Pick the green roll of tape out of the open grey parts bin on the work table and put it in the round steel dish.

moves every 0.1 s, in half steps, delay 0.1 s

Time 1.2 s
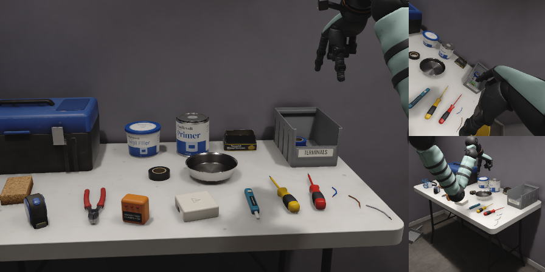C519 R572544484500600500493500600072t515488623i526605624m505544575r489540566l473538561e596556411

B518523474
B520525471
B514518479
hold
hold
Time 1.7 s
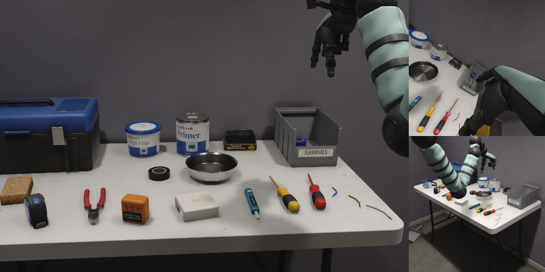C519 R570543494500600500501500600072t515488623i526605625m505544575r489540566l473538560e590556419

hold
hold
hold
R495504519500498502500t500501500i500498500
R491510540499498504500t500504501i499495501
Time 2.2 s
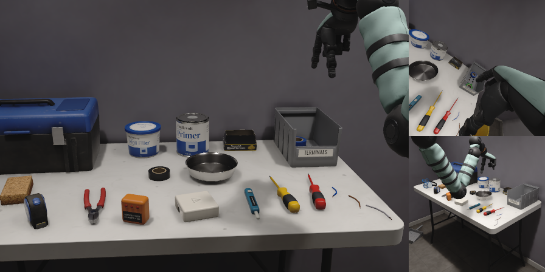C519 R571544494500600500501500600071t515488623i526605625m505544575r489540566l473538560e590556419

R488516567497496505500t500508501i499493501
R487524586497496507500t500510501i499491501
R487528598499496508500t500511500i499490500
R490532601501498508500t500510500i499490500
R496536602501498506500t500510500i499490500
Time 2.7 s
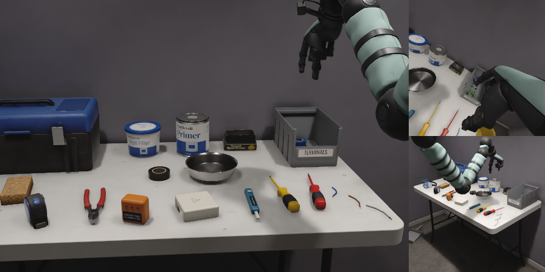C519 R567550515494600497497503600051t515501624i525591626m505544575r489540566l473538560e589551427

R502540603501500506500t500510500i499490500
R508544600t500511500i499489500
R515548597503504504500t500511500i499489500
R527552593504508501500t500509500i500495500
R536558587504508497500t500507500i500495500
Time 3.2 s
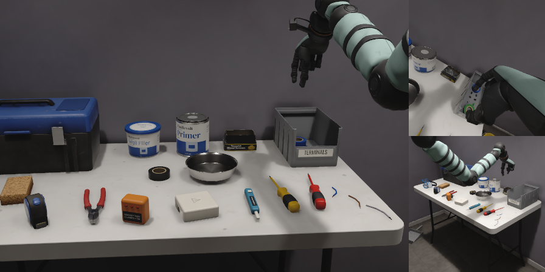C519 R568562543490599497499503600027t515517624i523574626m505544575r489540566l473538560e589541440

R542564578503508493500t500500499i500494499m500500499
R551566572504510491500t501514497i498479495m500500497r500501498l500500498
R553570556504510489500t500501500i500499500m500500499r500501500l500500499
R548568540502508489500t500505500i500498500
R535556524503506491500t499495501i501510502m500500502r500500501l500500501
